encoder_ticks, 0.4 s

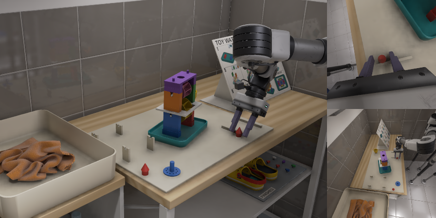R joints -60 101 115 141 112 97 -164, 546 97 29, 7 53 -84, 99 -14 -1, 44. Torso joints 639. Base. Camera 28 1183 590, 57 -73 -38, -78 -62 2
1363,3196,3359,3647,3320,3152,184,44,639,0,0,2048

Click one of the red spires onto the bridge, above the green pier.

1363,3194,3362,3646,3323,3150,184,44,639,0,0,2048
